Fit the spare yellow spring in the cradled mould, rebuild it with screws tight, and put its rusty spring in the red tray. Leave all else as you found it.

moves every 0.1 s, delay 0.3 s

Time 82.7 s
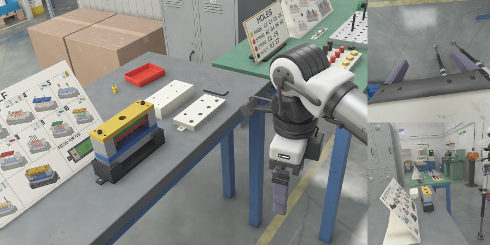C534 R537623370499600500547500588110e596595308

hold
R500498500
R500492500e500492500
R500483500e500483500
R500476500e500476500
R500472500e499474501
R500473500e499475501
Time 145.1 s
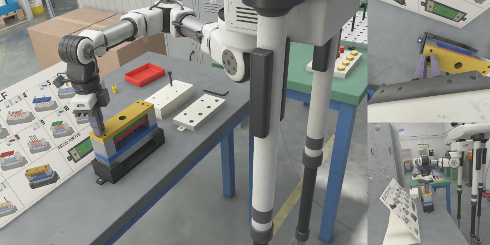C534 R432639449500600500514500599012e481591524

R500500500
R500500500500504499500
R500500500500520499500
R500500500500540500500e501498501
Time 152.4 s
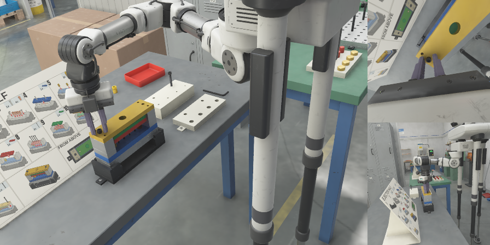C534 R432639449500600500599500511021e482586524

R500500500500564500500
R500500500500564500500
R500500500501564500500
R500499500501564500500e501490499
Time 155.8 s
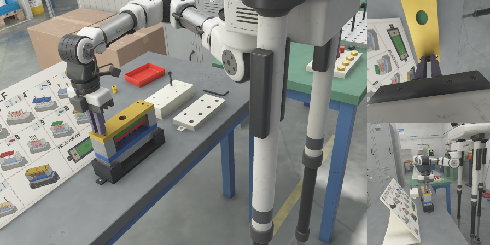C534 R432639449500600500583500445012e482582524

R500500501500436500500
R500500501500436500500
R500500501500436500500
R500500501500436500500
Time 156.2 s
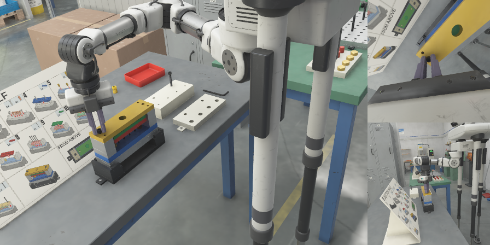C534 R432639449500600500591500541012e481587524

R500500501500437500500e498508498
R500500501500441500500
R500500501500448500510
R500500501500468500509
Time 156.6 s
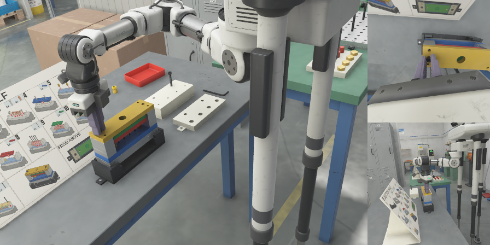C534 R432639449500600500535500594012e481590524

R500500501500487500500
hold
R500500500500503500500
R500500500500521500500
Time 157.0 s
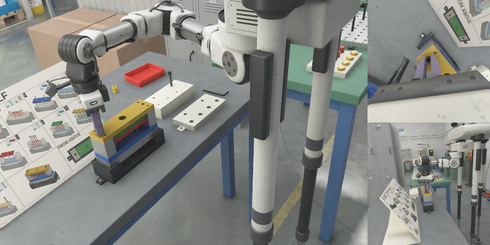C534 R432639449500600500457500590012e481592524

R500500500500540500500
R500500500501555500500e500497501
R500500500501561500500
R500501499500563500500
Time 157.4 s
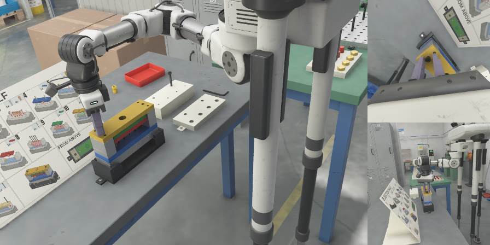C534 R432639449500600500458500591021e481592524

R500501500500564500500
R500499500500564500500
R500499500500564500500
R500500500500564501500
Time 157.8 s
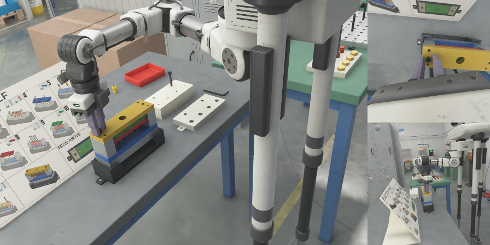C534 R432639449500600501533499594021e481590524

R500500500500564501500
R500500500500564500500
R500500500500564500500
R500500500500564500500
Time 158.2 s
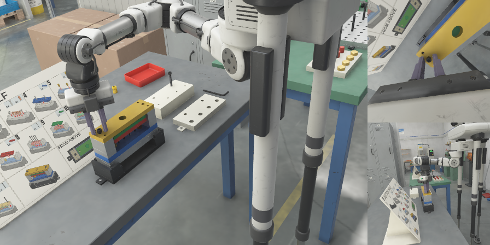C534 R432639449500600500598500522021e481586524

R500500500500564500500
R500500500500564500500e502491499
R500500500500564500500
R500500500500564500500
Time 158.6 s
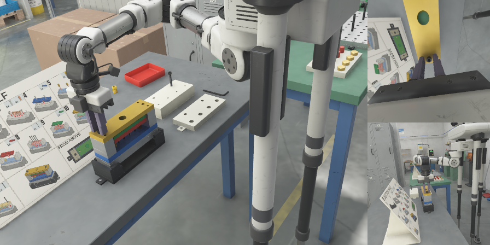C534 R432639449500600500578500438021e482581524

R500499500500564500500
R500500499501564500500e501487498
R500500500501564500500
R500500500500564500500
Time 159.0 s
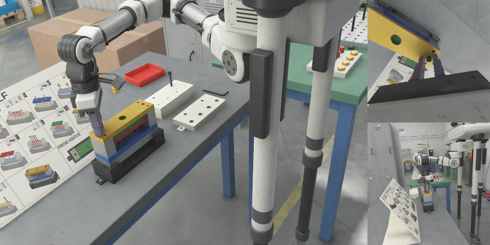C534 R432639449500600500500500400021e483577524

R500500500500563500479
R500500500500559500500e502487497
R500500500500552500500
R500500500500533500500
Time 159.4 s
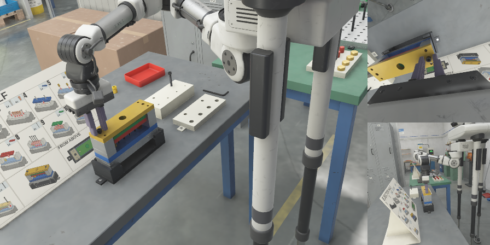C534 R432639449500600500422500438021e484571522

hold
hold
hold
hold
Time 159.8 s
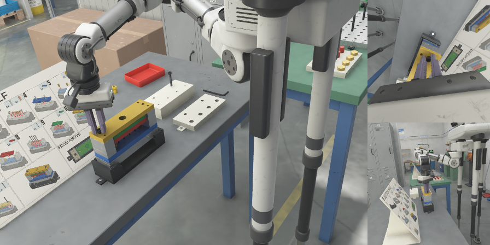C534 R432639449500600500400500503012e484566521

hold
R500500500500480500500
R500500500500459500500
R500500500500444500500
R500500500500439500500
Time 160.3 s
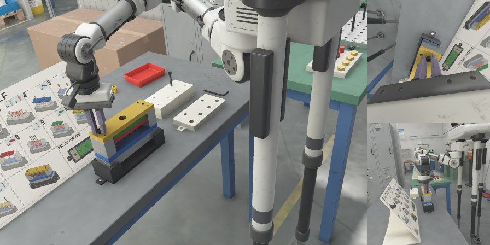C534 R432639449500600500400500502012e484566521

R500500500500437500500e497519504
R500500500500436500500
R500500500500436500500
R500500500500436500500
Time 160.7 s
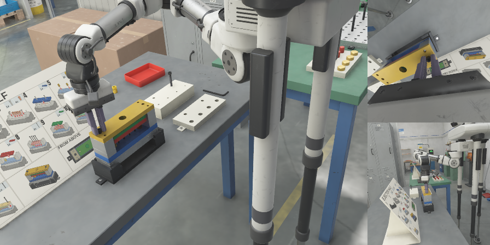C534 R432639449500600500420500440012e484571522

R500500500500436500500
R500500501500436500500
R500500501500436500500
R500500501500436499500e499513502
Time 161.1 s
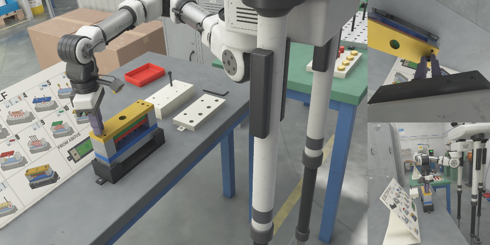C534 R432639449500600500509500400012e483577523

R500500501500436499500
R500500501500436500500
R500500501500436500500
R500500501500436500500
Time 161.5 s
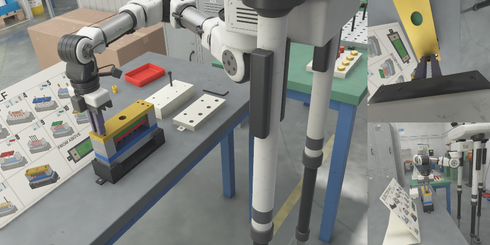C534 R432639449500600500583500445012e482582524

R500500501500436500500
R500500501500436499500e498512500
R500500501500436499500
R500500501500436500500
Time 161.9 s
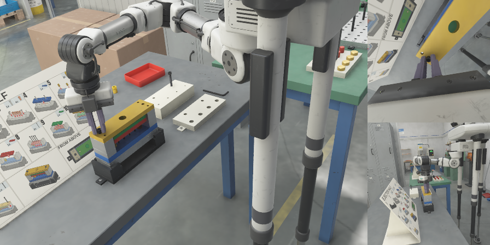C534 R432639449500600500595500531012e482586524

R500500501500436500500
R499500501500437500500
R499500501500441500500
R500500501500448500500
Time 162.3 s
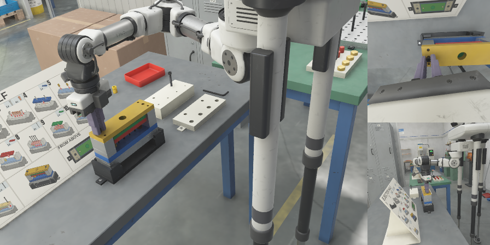C534 R432639449500600500546500589012e481590524

R500500501500468500500
R500500500500487500500
hold
hold
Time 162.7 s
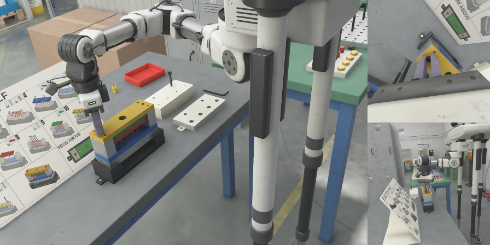C534 R432639449500600500466500594012e481592524

hold
R500498500
R500497500
R500496500
R500496500
hold
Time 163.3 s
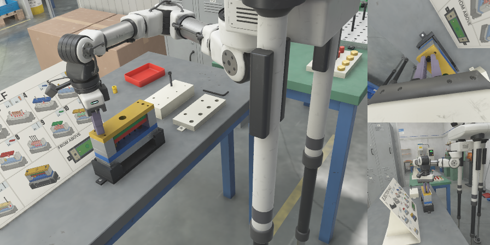C534 R432639449500600500455500589012e481592524

hold
hold
R500491500
R500480500e500481498
